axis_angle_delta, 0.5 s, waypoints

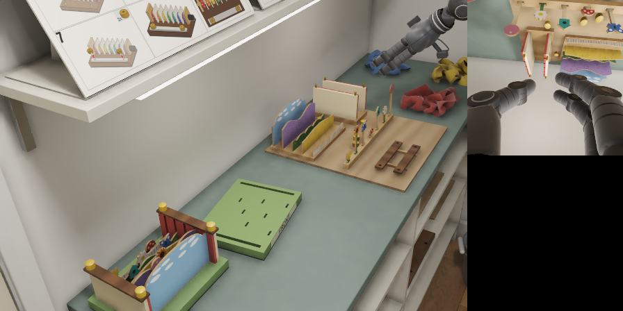R 730 -588 1050, 64 -34 -69, 43 90 -5, 28, tips 0 -26 177, 15 25 178, -15 25 178. Base. Camera 851 813 1595, 20 -83 -52, -98 -19 -7

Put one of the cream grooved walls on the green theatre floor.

position: 7.9 -3.6 -8.1; rotation: 0.47 0.88 -0.01 30.5; gripper: 2.8; thumb: 0.0 0.0 0.0; index: 0.0 0.0 0.0; middle: 0.0 0.0 0.0
base: 0.0 0.0 0.0
